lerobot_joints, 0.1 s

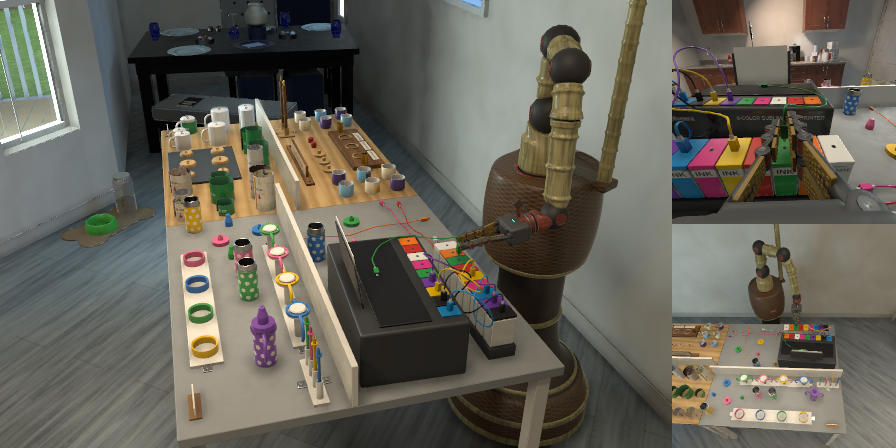R joints -41 2 81 87 -112 76 -10, 542 118 177, 89 -41 -18, -42 -91 1, 11. Torso joints 287. Base. Camera 1840 1162 1102, -55 -69 -47, -78 63 -1
{"j1.pos": -41.3, "j2.pos": 1.9, "j3.pos": 81.1, "j4.pos": 86.8, "j5.pos": -111.9, "j6.pos": 75.8, "j7.pos": -9.9, "grip.pos": 9, "t1.pos": 287.5, "forward.pos": 0.0, "left.pos": 0.0, "turn_left.pos": 0.0}

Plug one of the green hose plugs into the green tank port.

{"j1.pos": -41.7, "j2.pos": 2.2, "j3.pos": 81.4, "j4.pos": 86.7, "j5.pos": -111.6, "j6.pos": 76.1, "j7.pos": -9.5, "grip.pos": 0, "t1.pos": 287.5, "forward.pos": 0.1, "left.pos": 0.1, "turn_left.pos": 0.0}
